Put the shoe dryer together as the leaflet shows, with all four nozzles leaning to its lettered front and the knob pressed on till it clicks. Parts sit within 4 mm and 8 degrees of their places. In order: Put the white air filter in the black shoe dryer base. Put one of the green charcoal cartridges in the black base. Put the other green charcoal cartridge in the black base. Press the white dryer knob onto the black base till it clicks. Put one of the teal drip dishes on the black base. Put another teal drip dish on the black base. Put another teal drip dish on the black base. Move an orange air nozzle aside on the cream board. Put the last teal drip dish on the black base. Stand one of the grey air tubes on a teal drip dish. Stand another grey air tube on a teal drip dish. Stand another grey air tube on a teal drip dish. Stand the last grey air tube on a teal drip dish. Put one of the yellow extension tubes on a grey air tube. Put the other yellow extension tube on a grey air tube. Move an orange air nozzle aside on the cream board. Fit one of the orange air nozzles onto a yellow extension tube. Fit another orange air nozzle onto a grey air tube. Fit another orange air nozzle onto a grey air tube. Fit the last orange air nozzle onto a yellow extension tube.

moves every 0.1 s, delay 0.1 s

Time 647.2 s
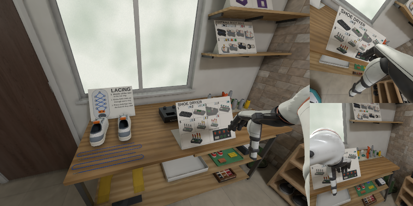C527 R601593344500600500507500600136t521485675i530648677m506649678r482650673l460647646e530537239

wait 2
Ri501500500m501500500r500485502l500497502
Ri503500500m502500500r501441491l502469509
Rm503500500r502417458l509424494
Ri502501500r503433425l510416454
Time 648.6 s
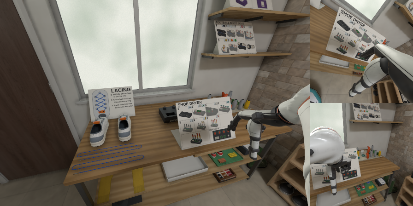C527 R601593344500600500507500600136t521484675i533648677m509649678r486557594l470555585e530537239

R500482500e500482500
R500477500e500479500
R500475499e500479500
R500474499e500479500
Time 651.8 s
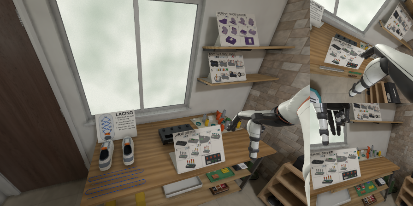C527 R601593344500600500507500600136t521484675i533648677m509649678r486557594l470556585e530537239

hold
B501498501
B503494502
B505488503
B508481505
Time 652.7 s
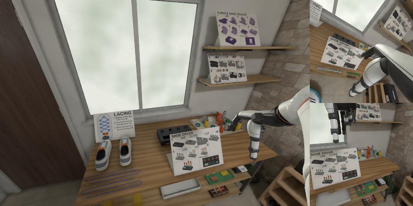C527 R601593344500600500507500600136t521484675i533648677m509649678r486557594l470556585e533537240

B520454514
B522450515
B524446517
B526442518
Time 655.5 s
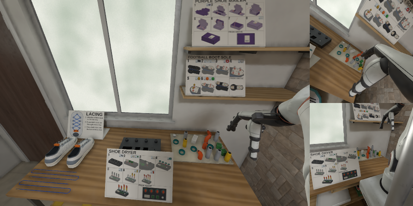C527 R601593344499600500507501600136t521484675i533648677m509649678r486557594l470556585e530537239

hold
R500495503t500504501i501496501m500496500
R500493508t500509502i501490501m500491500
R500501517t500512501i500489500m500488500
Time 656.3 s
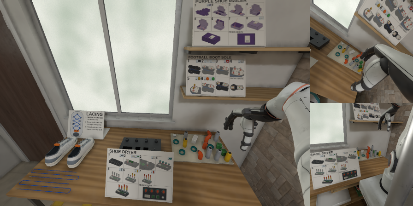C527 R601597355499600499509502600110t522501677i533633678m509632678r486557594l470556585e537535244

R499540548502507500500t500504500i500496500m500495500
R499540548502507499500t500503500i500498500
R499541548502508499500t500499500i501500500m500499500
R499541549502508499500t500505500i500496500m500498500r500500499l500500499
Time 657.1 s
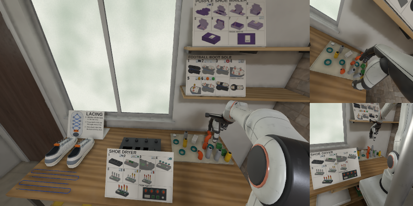C527 R600631396499600498529503596090t522510677i534621678m509622678r486557593l470556584e554537273

R499540548502507499500t500499500m500501500
R499540548503507499500l501500500
R499541548503508499500
R499540548502508499500
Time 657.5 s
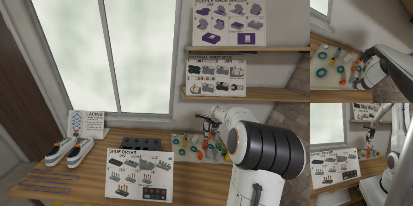C527 R599651419499600498541502591091t521510677i534622678m509623678r486557594l470556585e561550300

R500539547502507498500
R500539547502507498500
R500539546502506499500
R500536541503505499500
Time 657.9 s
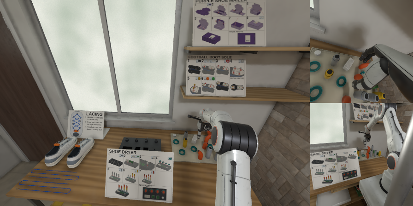C527 R599669440499600498551503586091t521510677i534622678m509623678r486557594l470556585e563568319

R500532534
R500524523502502499500
R501518513502501499500
R501508505
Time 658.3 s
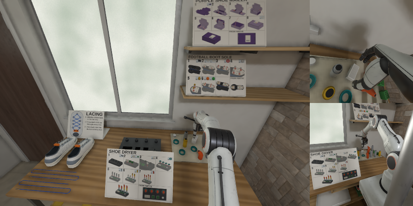C527 R599682453499600498554502584091t521510677i534622678m509623678r486557594l470556585e563582328

hold
hold
hold
hold
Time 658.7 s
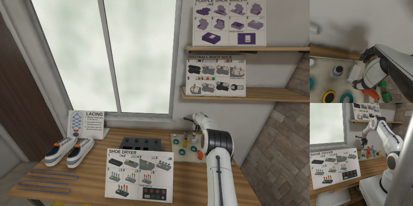C527 R599683454500600500554500584091t521510677i534622678m509623678r486557594l470556585e563582329

R500499499
hold
R500498498
hold
R500498499
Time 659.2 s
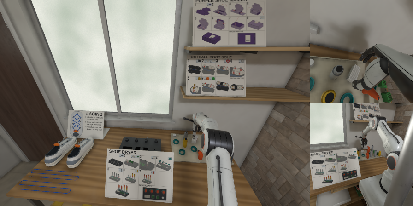C527 R599683453500600500554500584091t521510677i534622678m509623678r486557594l470556585e563581329

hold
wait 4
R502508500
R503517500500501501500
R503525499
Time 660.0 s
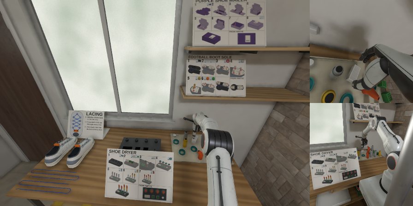C527 R599684454500600500554500584091t521510677i534622678m509623678r486557594l470556585e563582329

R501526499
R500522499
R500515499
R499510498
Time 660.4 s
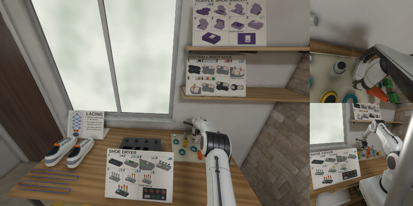C527 R600694454499600500555501584091t521510677i534623678m509623678r486557594l470556585e564588331

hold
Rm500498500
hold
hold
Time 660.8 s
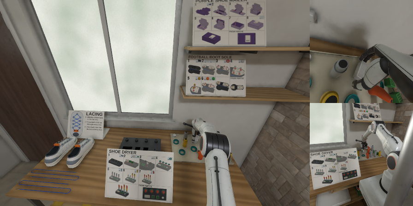C527 R600697454499600500555501584091t521510677i534623678m509623678r486557594l470556585e564589332

hold
R502499500
R504499501
R506499500
R507498499500500500500
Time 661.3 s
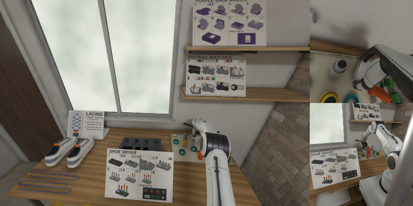C527 R601697454499600500555501584091t521510677i534623678m509622678r486557594l470556585e565590332

R506499498
R504499498m500501500
R502499498
hold
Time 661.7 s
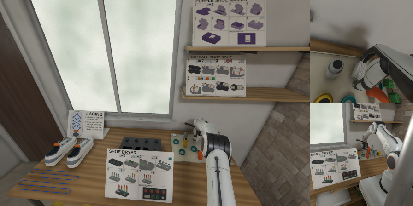C527 R603697454499600499555501584091t521510677i534623678m509623678r486557594l470556585e566590332

hold
R500499499
Rt500502500i500498500m500497500
Rt500504500i500495500m500495500
Rm500495500
Rt500504500i500495500m500495500
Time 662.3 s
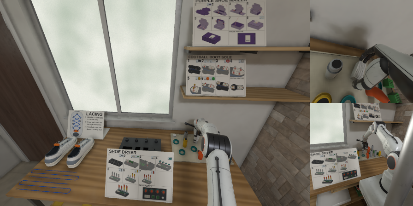C527 R604697454499600500555501584087t521512677i534620678m509620678r486557594l470556585e566590332

Rt500503500i500495500m500495500
Rt500504500i500495500m500495500
Rt500504500i500495500m500495500
Rt500502500i500499500m500499500r500500499l500500499
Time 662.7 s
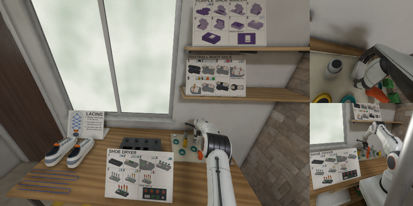C527 R604697454499600499555501584078t522515677i534614678m509614678r486557594l470556585e566590332

Rt500508499i500497499m500497499r500500497l500500497
Rt501515499i499495500m500495499r500500496l501500496
R500496499t501515499i499493500m500493499r500500496l501501496
R500484499t501516499i499491500m500491499r500500496l501501496
R500470499m500491498r500500496l501501496
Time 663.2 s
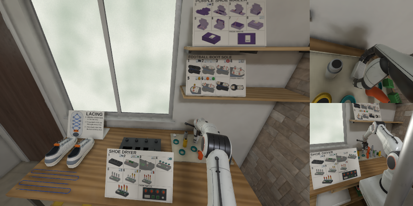C527 R603696454499600499555501584075t522517677i533614678m509614678r486557589l470556580e566589331

R499453499r500501496
R498444498500499500500r500501496l500501497
R492444495500498500500
R484454490499497500500i500492499r499501496l500501497
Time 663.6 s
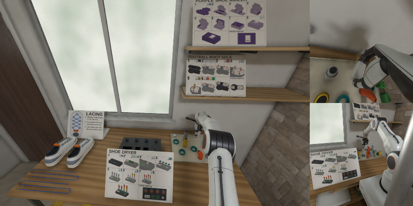C527 R603679454499600500554500584075t522517677i533613679m509613678r486557585l470557577e565581328

R473467484499493500500
R464478479500489500500r500501497l500501497
R453491472500484501500i499492499r500502498
R446500468500480501500
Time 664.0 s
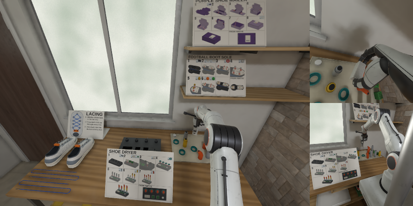C527 R593664448500600501546499589075t522517677i534613678m509613678r486558581l469559573e560567319

R446505468500478501500
R449505470500478501500r499502499
R451506471500478501500
R453505473500478501500
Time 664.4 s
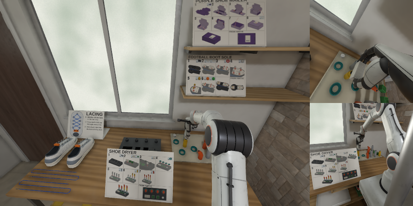C527 R568665433500600502512498599075t522517677i534613678m509613678r486561579l469559572e553553307

R453505474500478502500
R451504476500478502500
R448505477500477502500
R443506479501476501500
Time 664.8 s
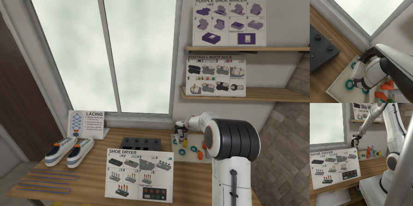C527 R547668423500600503479497598075t522517677i534613678m509613678r485561579l469559572e549549302

R439506480501474501500
R435506483501473501500
R436506488501474501500
R434506491500474501500
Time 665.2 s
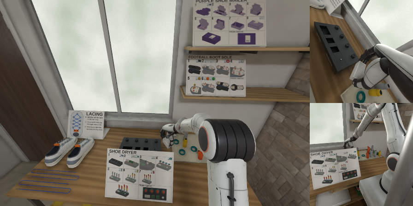C527 R520670415500600505443495582075t522517677i534613678m509613678r485561579l469559572e544550302

R434505495501473501500
R433506498501473501500
R434506501501473500500
R434506503501474500500
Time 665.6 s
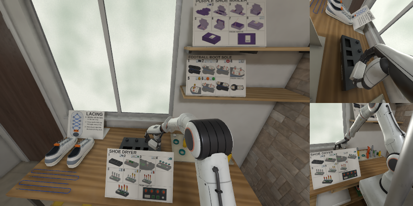C527 R492673413499600506416496554075t522517677i534613678m509613678r485561579l469559572e535557310

R434505504502474501500
R434506504502476501500
R436506504502480500500
R441506503501485501500
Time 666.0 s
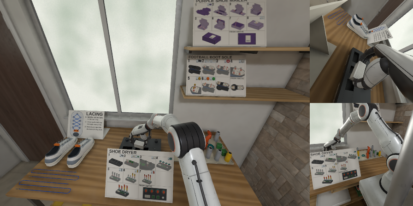C527 R467675415498600507403497523075t522517677i534613678m509613678r485561579l469559572e527566318

R450506502501490501500
R466508502501495501500
R480510501
R492507500501500502500
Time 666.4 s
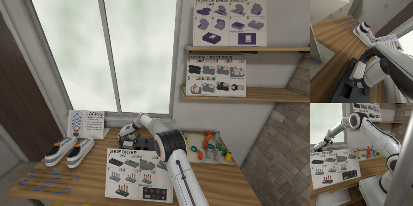C527 R445679416498600508400498506075t522517677i534613678m509613678r485561579l469559572e516580325

hold
R500499499
hold
hold
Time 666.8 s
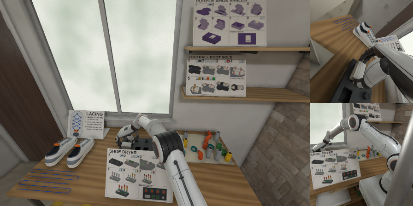C527 R443680417497600508400497506075t522517677i534613678m509613678r485561579l469559572e516581325

hold
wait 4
R502498499
hold
hold
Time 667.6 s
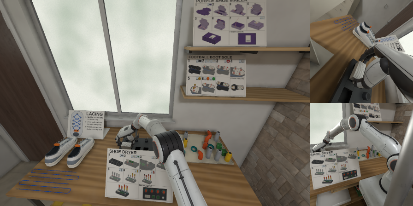C527 R443681417497600508400496506075t522517677i534613678m509613678r485561579l469559572e516580325

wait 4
R501500499
R501502499499499500500
R501503499
R501503499
R502502499
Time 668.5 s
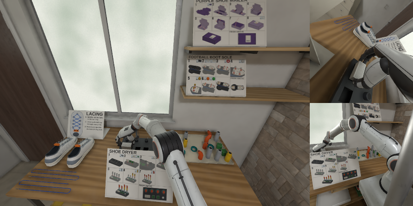C527 R443682416497600507400496505075t522517677i534613678m509613678r485561579l469559572e516582325

R502502498
R502502498
R502501498
R501501499
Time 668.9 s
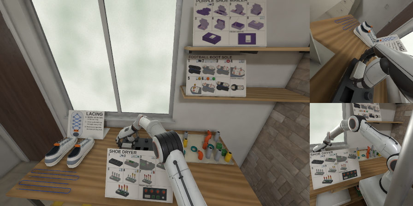C527 R444683416497600507400496505075t522517677i534613678m509613678r485561579l469559572e516582326

R501502500498500499500
R500503501497500498500
R499504502496500498500
R499503502496500499500
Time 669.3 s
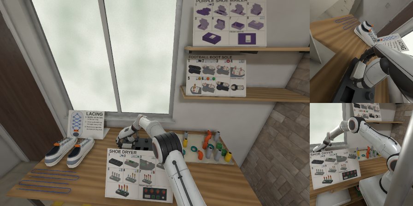C527 R444685417499600504400498505075t522517677i534613678m509613678r485561579l469559572e515587328

R499503501496500499500
R500503501497500499500
R500503500
R501504499
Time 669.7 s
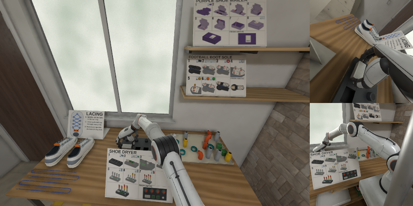C527 R443687417500600499400500505075t522517677i534613678m509613678r485561579l469559572e514592330

R501503498
R501504499
R501503499t500516498
R501502499
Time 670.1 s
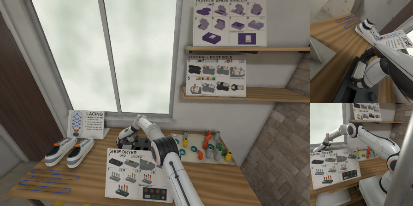C527 R443689417500600499400500505075t522517677i534613678m509613678r485561579l469559572e514594330

R501500499
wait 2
Rt500508500i500496500m500496500
Rt500500501i500500501m500499500
Rt500499500i500501500m500501500
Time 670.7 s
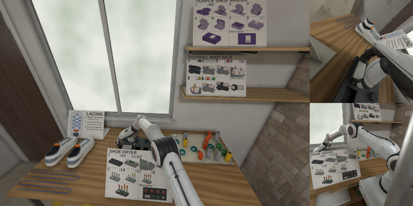C527 R443690417500600499400500505076t521515677i534612678m509613678r485561579l469559572e514594330

R501498499t500499500i500502500m500502500
R502488499t500499500i500503500m500503500
R505477499t500498500i500503500m500503500
R517474500500502500500t500495500i500508500m500508500r500498505l501498504
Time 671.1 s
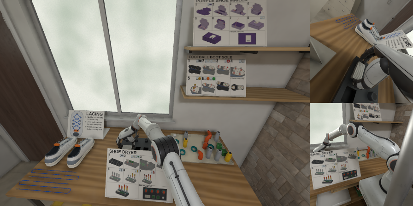C527 R444685417500600499400500505081t521513677i534615678m509616678r485561579l469559572e515591329

R531479501500504500500t500497500l500498505
R547486502500508500500r500498510l501497505
R558490503500512500500r500498507l501499506
R564494503499516500500r500500505l501499505
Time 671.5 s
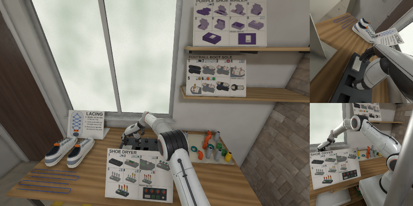C527 R463679419500600500402500517091t521510677i534622678m509623678r486558589l469556579e524578326

R564495504499518499500r500500503l501500505
R564496504500521499500r500500503
R565496503500523499500
R567495503500524499500l500500501
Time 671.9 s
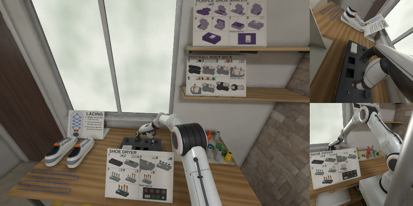C527 R487678421499600499410500543091t521510677i534622678m509623678r486558593l470556584e533568321

R565495504500524499500r500499501
R565496504500524499500
R566496504500525498500
R565495504500524498500
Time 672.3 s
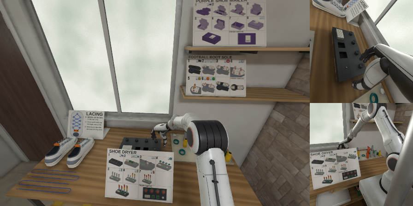C527 R519676423499600499435500576091t521510677i534622678m509623678r486557594l469556584e545558313

R564495504500523498500
R566496504500524498500
R564496504500524499500
R564495504500524499500
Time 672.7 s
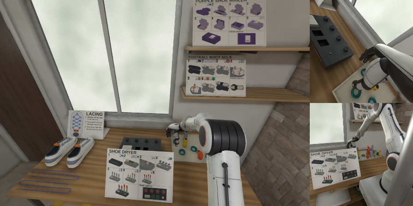C527 R546675425498600499467501594091t521510677i534622678m509623678r486557594l469556584e552555309

R566495504500525498500
R565496505501525498500
R564496505501524498500
R564496505500523498500
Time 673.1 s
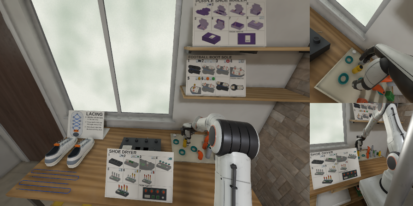C527 R571673427498600499499501600091t521510677i534622678m509623678r486557594l469556584e557555308

R564495505500524498500
R564495505500524498500
R566495505500525498500
R565495505500524498500
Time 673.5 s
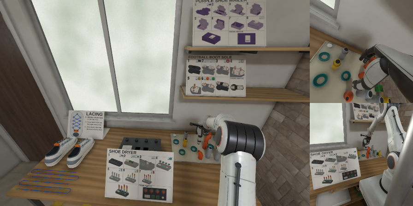C527 R599672429497600499535502594091t521510677i534622678m509623678r486557594l469556584e564558310

R565495505500523497500
R566496505500521497500
R565496505500519498500
R561500504500514498500
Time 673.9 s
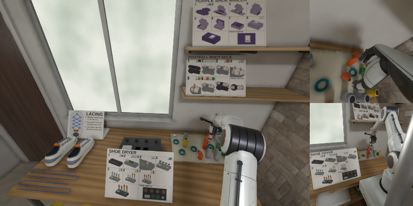C527 R631671432497600499566502575091t521510677i534622678m509623678r486557594l469556584e574568316

R553506504500509497500
R539515503500506497500
R526522503
R511524502
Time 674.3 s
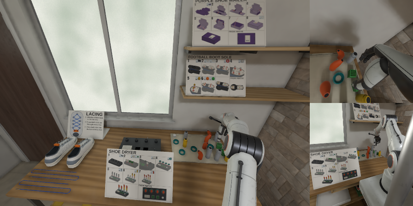C527 R648675433498600499573502568091t521510677i534622678m509623678r486557594l469556584e580577320

R503520501501500499500
R499511500
hold
hold
